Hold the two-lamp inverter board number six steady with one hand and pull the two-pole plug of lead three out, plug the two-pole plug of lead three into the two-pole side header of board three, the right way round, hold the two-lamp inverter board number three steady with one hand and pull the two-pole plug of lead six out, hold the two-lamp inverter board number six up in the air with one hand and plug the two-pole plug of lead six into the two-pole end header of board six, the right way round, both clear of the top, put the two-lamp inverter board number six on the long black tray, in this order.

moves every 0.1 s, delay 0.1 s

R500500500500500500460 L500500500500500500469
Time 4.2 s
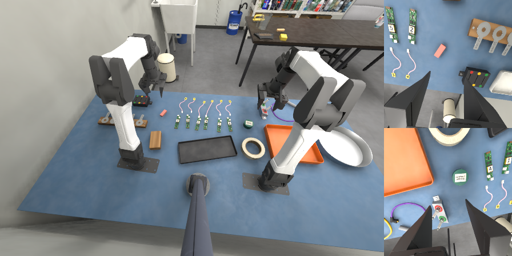C558 R594629359499600501401499517075 L448628383501600501401501515075

R494500501500503502460 L507500497501500500500
R484500502501509506464 L519500493503499500500
R471500503501517512500 L537500486506499500500
R457500503501526519500 L556500479509498500500
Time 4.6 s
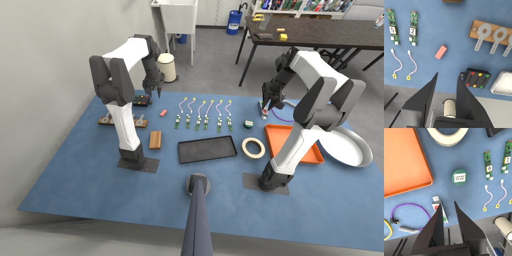C558 R593629360498600501402498519028 L450629381501600501401501517044

R446499503501533524500 L569501475511497499500
R440497505501537527500 L576502473513496498500
R439494506499540528500 L578504474513495498500
R439490508497540529500 L580506474514494497500
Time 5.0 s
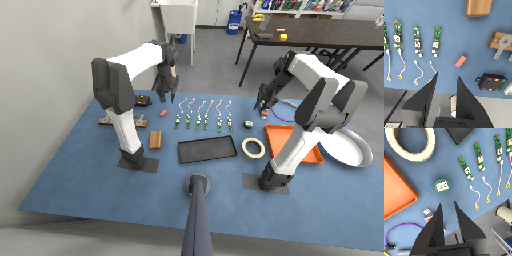C558 R580630358480598503412481543028 L470629372502600508402500521044

R442487509494540530500 L580510476514493497500
R444483509492539531500 L581513476514493497500
R447479508489537532500 L580518476513492497500
R449476506486536533500 L579524476513492497500
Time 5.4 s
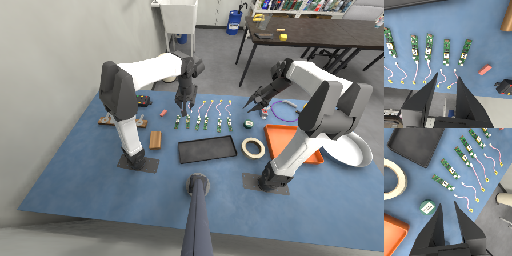C558 R565628358458591508439466571028 L494632361504598518403500522044

R453474506485533532500 L571532479512492497500
R458474505485530530500 L561538484511493497500
R466476506487525526500 L545539491509493497500
R474480506490520521500 L529535498
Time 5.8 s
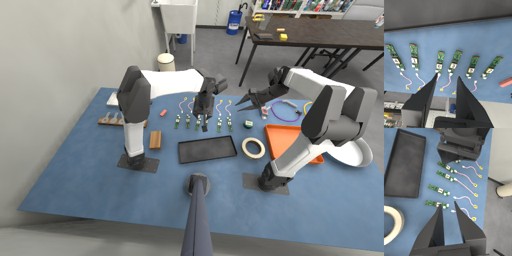C558 R553623357438578511472465590028 L513641352504596526402499521044

R483484507493514515500 L518524503506495497500
hold
L507506506
R497494504500503504500
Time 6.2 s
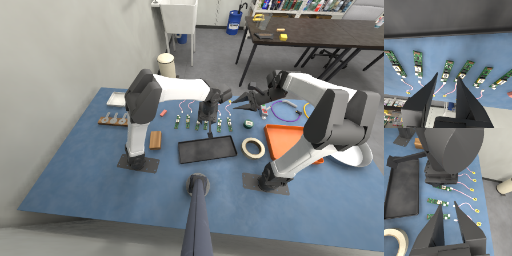C558 R548620358430570514489470595028 L518649351505595530402499517044

hold
hold
L500509502499501500500
L497520500496505500500
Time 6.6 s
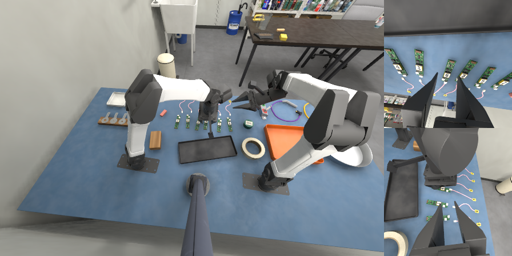C558 R548619359429569515491470595028 L519649352505595531401500517044

L497526499495507501500
L498526498
L503519499
L504514500
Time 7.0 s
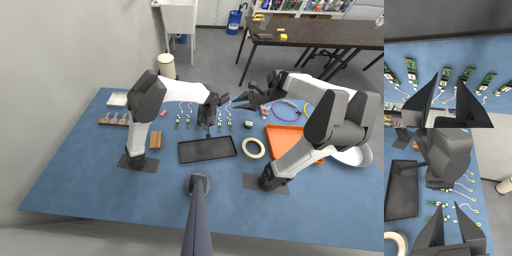C558 R548619359429569515491470595028 L517655351504596527402498520044

L505509501
hold
hold
L503504501500501498460
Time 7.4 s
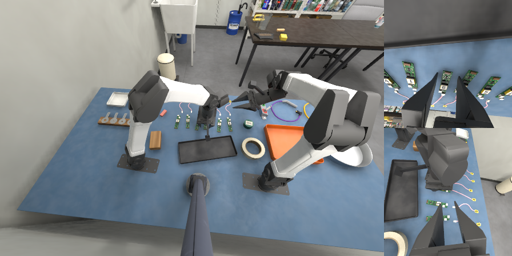C558 R548619359429569515491470595028 L517657351505596526402499522044

L503504501500501498460
L501503501500501499466
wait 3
R495497499500500502500 L500488499500501500500
R491496498499500503500 L499471498500504500500
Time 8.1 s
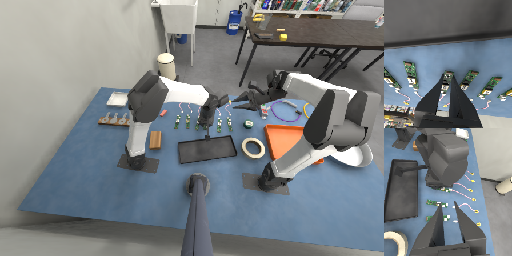C558 R548619359429569515491470595028 L518657351506596527403500522019

R485495496498499504500 L496447496502510500500
R481494494498499505500 L491429494503517501500
R478494493497499506500 L483429490505527503500
R477494492497499506500 L476439487506536504500
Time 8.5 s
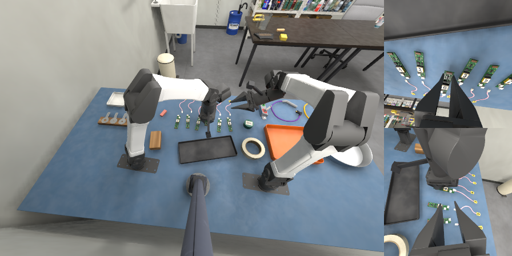C558 R545619357428568513490471595028 L519646352511595529404503527019

R477493492497499506500 L473455487508542505500
R477493492497499506500 L475468489510546504500
R477493492497499506500 L479479491511548503500
R478493491497499506500 L482486494512549502500
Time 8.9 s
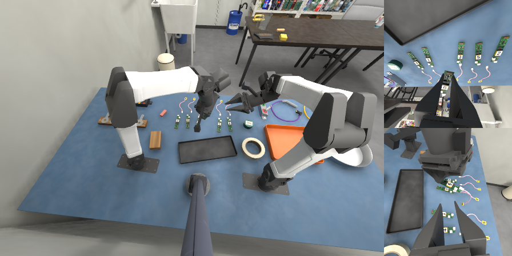C558 R538618354425565509489474596028 L514629349520593532417499555019

R478493490496499506500 L485491497513549500500
R479493490496499506500 L487494499513548499500
R480493491496499506500 L490497499512546498500
R482493492496499506500 L493498499512543497500
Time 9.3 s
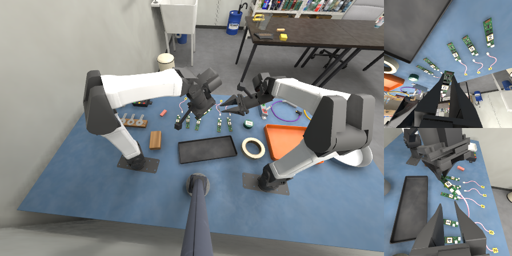C558 R532617351422562505487477596028 L506626346531590530446490584019

R486494494497499505500 L497499500510536497500
R490494496 L500499500508528497500
hold
L505498501
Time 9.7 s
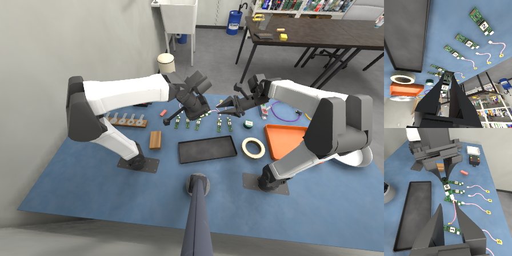C558 R527617348420560501486480597028 L502626345541588525477483596019

hold
R498497500500500502500
hold
L503499501501502499500
